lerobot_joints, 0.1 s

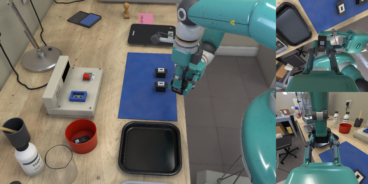R joints 14 38 130 94 70 5, 460 -43 127, 35 94 1, 94 -35 0, 38. L joints -37 38 84 -18 70 24, 461 -40 161, 2 1 -100, -36 -93 -2, 23. Torso joints 523. Camera 464 572 721, 14 -68 -72, -98 -21 0
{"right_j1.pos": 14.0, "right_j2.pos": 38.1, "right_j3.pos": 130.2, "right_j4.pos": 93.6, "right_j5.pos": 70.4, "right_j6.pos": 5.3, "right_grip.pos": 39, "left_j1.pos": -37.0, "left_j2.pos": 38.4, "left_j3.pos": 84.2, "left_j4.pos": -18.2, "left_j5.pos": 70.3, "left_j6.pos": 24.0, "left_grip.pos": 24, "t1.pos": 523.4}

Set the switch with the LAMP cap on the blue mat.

{"right_j1.pos": 14.1, "right_j2.pos": 38.3, "right_j3.pos": 130.0, "right_j4.pos": 93.2, "right_j5.pos": 70.4, "right_j6.pos": 5.4, "right_grip.pos": 30, "left_j1.pos": -37.1, "left_j2.pos": 38.4, "left_j3.pos": 84.2, "left_j4.pos": -18.2, "left_j5.pos": 70.2, "left_j6.pos": 24.0, "left_grip.pos": 0, "t1.pos": 523.4}
